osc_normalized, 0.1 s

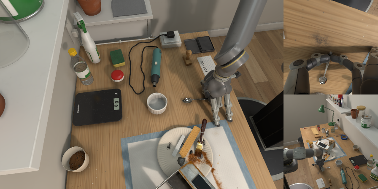R 420 -45 3, 0 1 -100, -21 98 1, 0, tips 0 -15 157, 30 121 161, 0 9 160, -30 122 159. Camera 730 333 742, -1 -52 -86, -99 11 -5

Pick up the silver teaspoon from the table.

[0.001, 0.001, 0.004, 0.000, 0.000, 0.000, 1.00, 0.000, 0.000, 0.000, 0.000, 0.000, 0.000, 0.000, 0.000, 0.000, 0.000, 0.000, 0.000]
